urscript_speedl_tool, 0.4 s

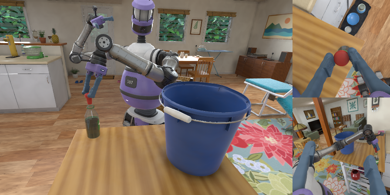R -269 -52 1106, 61 7 -79, -73 43 -53, 100. L -231 237 599, -28 90 -33, -76 0 65, 29. Camera 1379, 1 39 92, 100 -3 0

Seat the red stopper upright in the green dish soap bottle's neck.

speedl(in_tool([0.000, 0.000, 0.000, 0.00, 0.00, 0.00]), a=5) # right
rq_move(0) # right
speedl(in_tool([-0.007, 0.000, 0.015, 0.00, 0.00, 0.00]), a=5) # left
rq_move(210) # left
